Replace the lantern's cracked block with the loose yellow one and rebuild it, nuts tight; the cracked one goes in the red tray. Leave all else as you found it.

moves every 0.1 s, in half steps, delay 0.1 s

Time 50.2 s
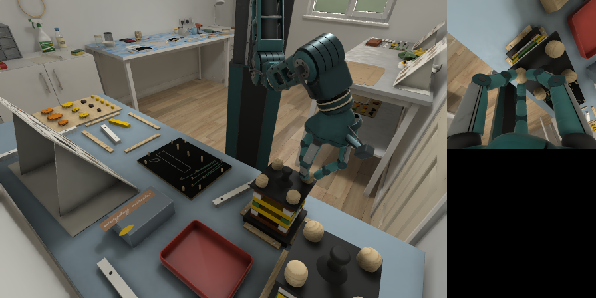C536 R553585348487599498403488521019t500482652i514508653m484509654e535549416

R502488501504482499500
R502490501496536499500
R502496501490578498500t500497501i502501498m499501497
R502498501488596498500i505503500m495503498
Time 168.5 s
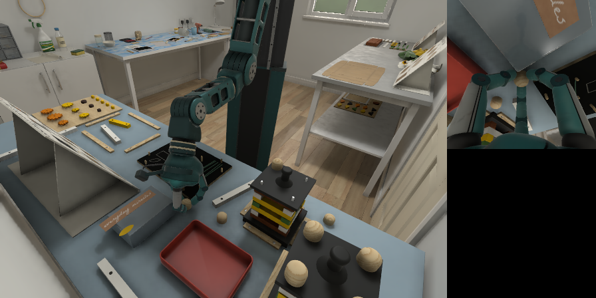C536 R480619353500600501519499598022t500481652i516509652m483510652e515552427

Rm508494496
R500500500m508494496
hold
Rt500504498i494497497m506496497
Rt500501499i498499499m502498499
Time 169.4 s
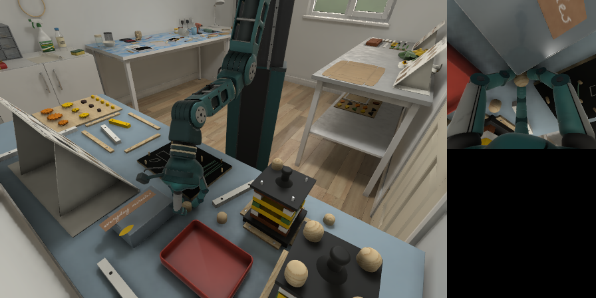C536 R480620353500600500519500598025t500479652i517510652m481511653e515552427

Rt500496500i504503500m496502500
Rt500496500
Ri503502500
Ri502501500
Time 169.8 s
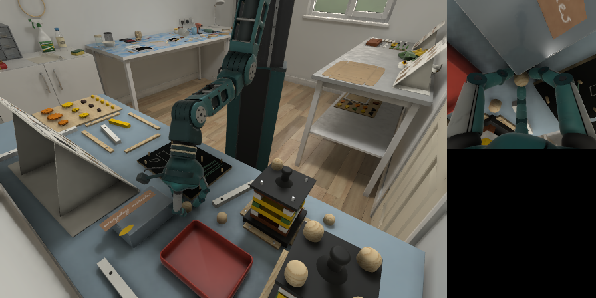C536 R480620353500600500519500598034t500475652i521512652m478513653e515552427

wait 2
R500496500
R500474500
R504448499
R525430503497492501500
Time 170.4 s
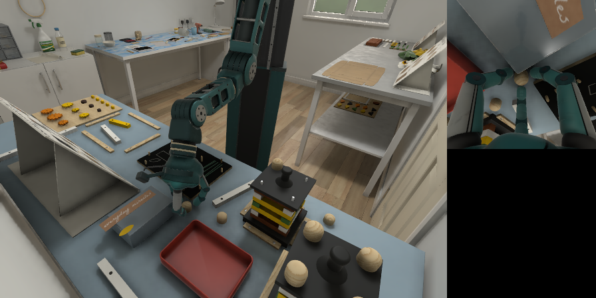C536 R480618353500600500519500598036t500474652i522513652m477513653e515552427

R549422507496484501500
R575422510494478498500
R595426513494476498500
R605432515496476501500
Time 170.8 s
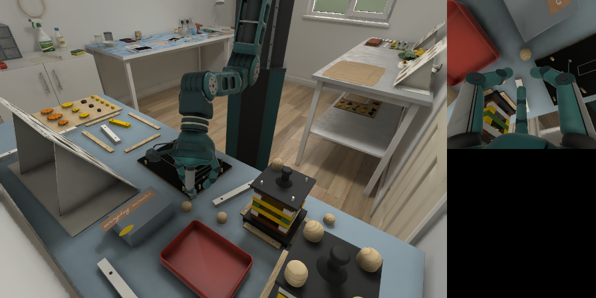C536 R489602354500600497509503600036t500474652i522513652m477513653e519554432

R607436516496476501500
R610440514494476498500
R612442515494476498500
R612448515496476501500
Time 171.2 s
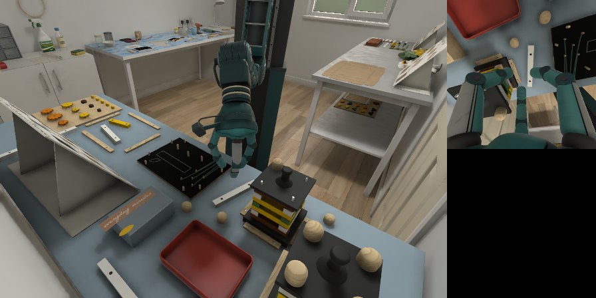C536 R512588357500600492491508599036t500474652i522513652m477513653e526556439

R607460516496476501500
R581488510496482499500
R551512506498488499500
R523516502
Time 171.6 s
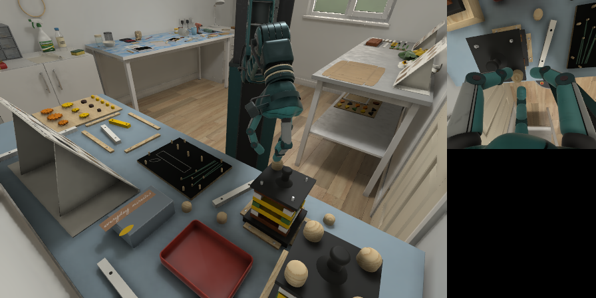C536 R534580360501599488476512596036t500474652i522513652m477513653e529557442

R506508500
hold
R500500500
Rt500508500i491495500m509495499
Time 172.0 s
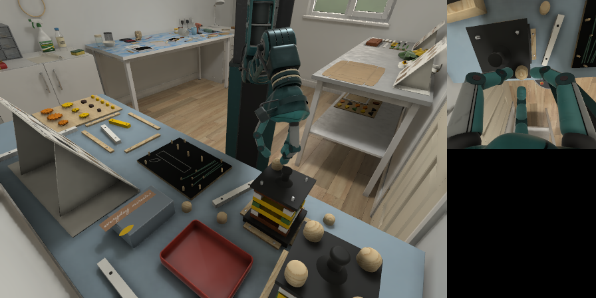C536 R537582361501599488473512596036t500474652i522513652m477513653e530557443

Rt500510500
Rm508495500
hold
hold
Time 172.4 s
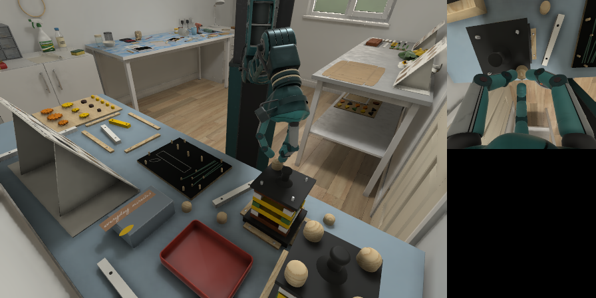C536 R537582361501599488473512596017t500484652i514508652m485509652e530557443

hold
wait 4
R502508501501502498500
R501518503501506498500
R502524501500506500500
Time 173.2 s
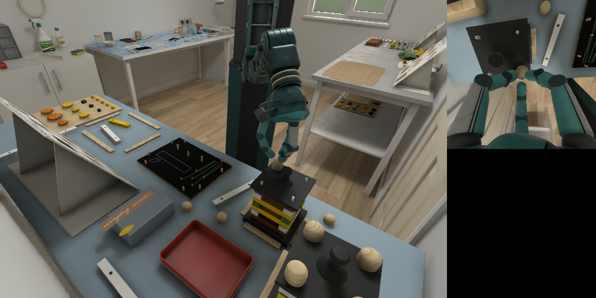C536 R537582361502599488474512596015t500484652i514508652m486508653e530557443

R501522498499494502500
R500514500500454506500t500500501
R500510500500414511500
R498510499500392513500t500502501m501499499
